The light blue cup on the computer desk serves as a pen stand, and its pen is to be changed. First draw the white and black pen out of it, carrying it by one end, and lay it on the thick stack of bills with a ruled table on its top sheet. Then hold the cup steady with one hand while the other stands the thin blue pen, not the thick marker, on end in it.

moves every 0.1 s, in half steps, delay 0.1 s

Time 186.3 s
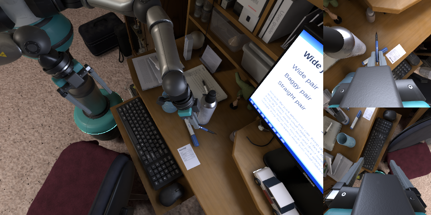C562 R446626324537592487436515425080e360565308 L525658317534593484485489402009e484589388

R557554532485476476500 L454454525501492536500
R557554532487476476500 L454452525501492536500
R557552532487476474500e527546503 L457452530501492536500
R557552532485476474500e527550505 L458452536501492536500
R559550532485476474500e530558509 L461454542503492536500
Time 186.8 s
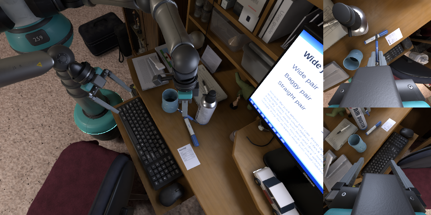C562 R462641333560579487458517411080e368577308 L513644324503599486497486401009e486584394

R558550530487476474500 L465456543503490536500
R558548530487476474500 L470462546503490536500
R559548532485476474500 L471468552505490536500
R561548532485476474500 L471474554505490536500
R560546528485476474500 L473482554505488536500
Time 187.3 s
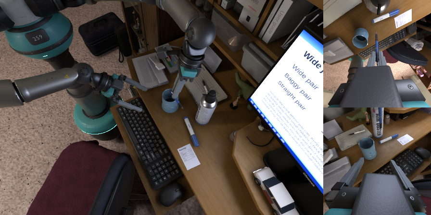C562 R478655343579561494484512402080e375595312 L504634337471595487510489401009e488582402

R561542523485476474500e520572533 L476492555505488536500
R561540523487478474500 L475498553504490534500
R552532517488482480500 L480504544503492528500
R540522507491486485500 L484504533502494522500
R522510500494492491500 L491504518
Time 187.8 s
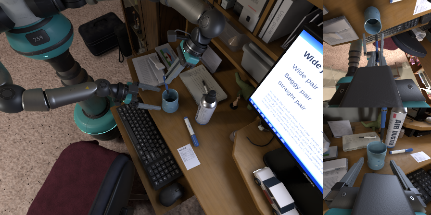C562 R493665349590543505505501400080e380614321 L498632350446583486521497402009e490586411

L499502504501500504500
L500500500
hold
R502500498
hold
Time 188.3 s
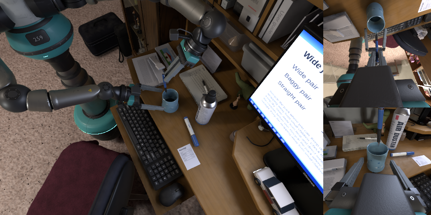C562 R494666349591541507508500400080e380618323 L497632352443581486522498402009e490586413

R511504502
R527512503
R540516505
R542518505
R535516504
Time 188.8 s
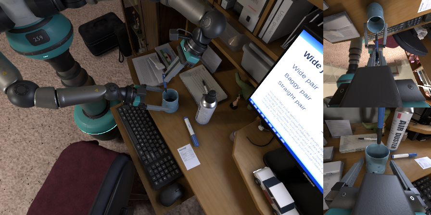C562 R501669350591541507508500400080e384619328 L497632351443581486522498402009e490586413

R527512503
R517508503
hold
R502500498
R500500498500500500482
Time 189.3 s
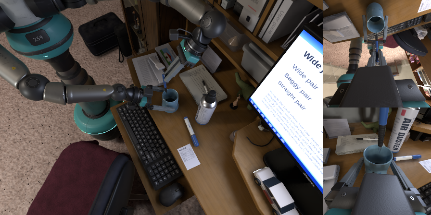C562 R506671350591541507508500400080e390620335 L497632351443581486522498402009e490586413

hold
R500500500
hold
hold
R500500500500500500493
hold
R500500500500500500504
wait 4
L500532500502500500500e502504498
